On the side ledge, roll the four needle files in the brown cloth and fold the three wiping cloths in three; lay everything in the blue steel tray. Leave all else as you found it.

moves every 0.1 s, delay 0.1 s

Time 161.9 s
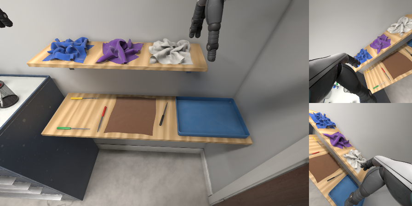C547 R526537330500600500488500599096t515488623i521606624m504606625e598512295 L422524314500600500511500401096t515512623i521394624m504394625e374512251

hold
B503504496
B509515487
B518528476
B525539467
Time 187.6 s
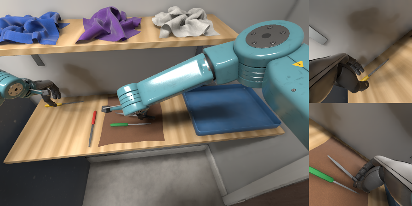C547 R486612336500600500516500599007t515533625i520555625m504555625e549533309 L390611354499600505519506402030t515475624i521431626m504431625e378564257

R494501499500483500500 L491504504
R497502499500487500500e507498501 L494506503
R498504500500491500500 L497508503500499500500
R499509500 L498512502
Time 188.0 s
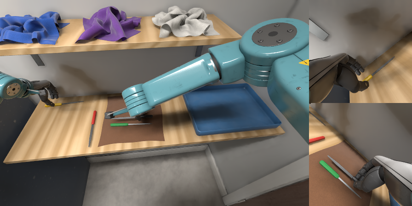C547 R483612335501600500491500600007t515533625i520555625m504555625e551533310 L386612356499600506520506402030t515475624i521431626m504431625e378564257

R499512500 L499515502
R500511500e502514501 L499515501
R500508500e504514501 L499511500
Re503509500
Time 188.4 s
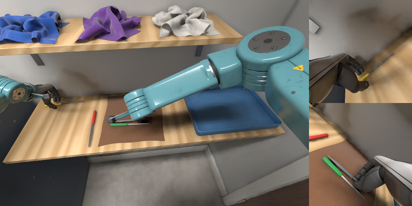C547 R483616335501600500489500599007t515533625i520555625m504555625e552536310 L386618357499600506521506402030t515475624i521431626m504431625e379566258

hold
L500502500
hold
Lt501500501
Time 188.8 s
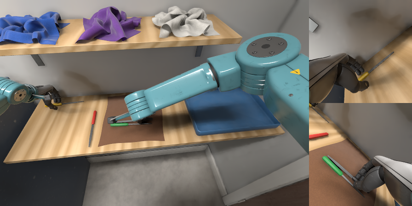C547 R482617335500600500489500599007t515533625i520555625m504555625e552539310 L385619357499600506521506402029t515475624i521431626m504431625e379567258

hold
hold
hold
hold
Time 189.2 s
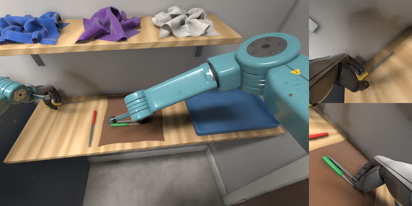C547 R482617335500600500489500599007t515533625i520555625m504555625e552539310 L385619357499600506521506402029t515475625i521431626m504431625e379567258

Rt501515495i500491496m500495497 Lt501497500i500503500m500502500
Rt501506499i500496499m500498499 Lt500494500i500507500m500505500
Rt500499500i500501500m500501500
Rt500499500m500501500 Lt500493499i500507499m500505500
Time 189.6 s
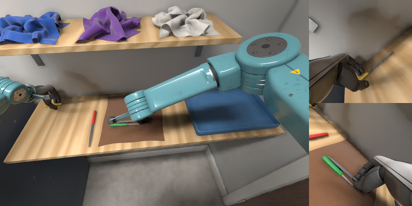C547 R482617335500600500489500599008t515532625i521555625m504556625e552539310 L385619357499600506521506402024t515474625i521435626m504434625e379567258

Rt500499500i500502500m500502500 Lt500494499i500507499m500505500
Rt500498500i500502500m500502500 Lt500494500i500506500m500505500
Rt500496500i500505500m500505500 Li500505500m500505500
Rt500495499i500508500m500508500 Lt500495500i500505500m500505500
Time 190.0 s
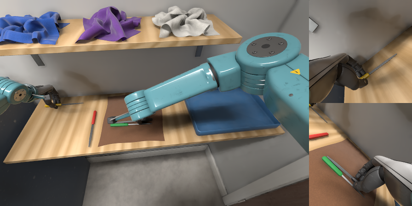C547 R482617335500600500489500599012t515531625i521557625m504558625e552539310 L385619357499600506521506402013t515469624i521442625m504439625e380567258

Rt500498499 L500502500t500493500i500501500m500505500
Lt500498499m500503500
Lt501492498i499505498m500501499
Lt501486495i499509496m500503497
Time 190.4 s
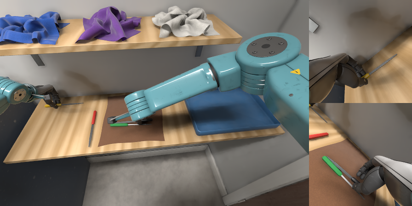C547 R482617335500600500489500599023t515527624i521565625m504565625e552539310 L385618357499600506521506402010t515467625i522444626m504442626e379567258

Rt500501500 Lt502481494i499512495m500505497
Lt502482494
hold
hold
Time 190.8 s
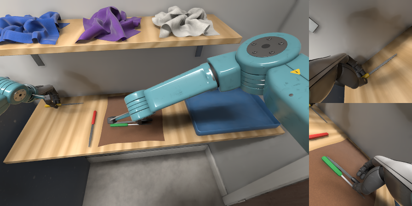C547 R482617335500600500489500599022t515528624i521565626m504566625e552539310 L385619357499600506521506402007t515466625i521445625m504443625e379567258

hold
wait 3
R500497500 L500498500
R500492500 L500494500
R500487501 L500488499
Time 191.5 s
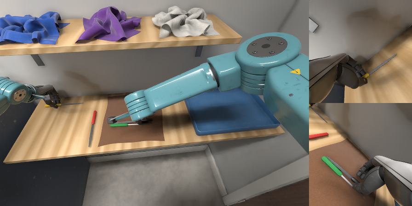C547 R482617335500600500489500599022t515528624i521565626m504566625e552538310 L385619357499600506521506402007t515466625i522445625m504443625e379567258

R500486500 L501486498
R503487499499499500500 L504488497500501500500
R507489498500498500500 L509492496
R516491497500498500500 L521494493499502500500
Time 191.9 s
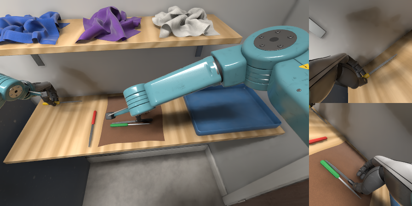C547 R483612335500600500489500599022t515528624i521565626m504566625e554535310 L386614356499600506521506402007t515466625i522445625m504442625e378565257

R525492494500497500500e526489499 L533495491e499498500
R534493492500497500500e534488498 L544496489499502500500
R539494490500497500500e539490495 L550496488499502500500
R542494490499498500500e542491492 L555498487498502499500
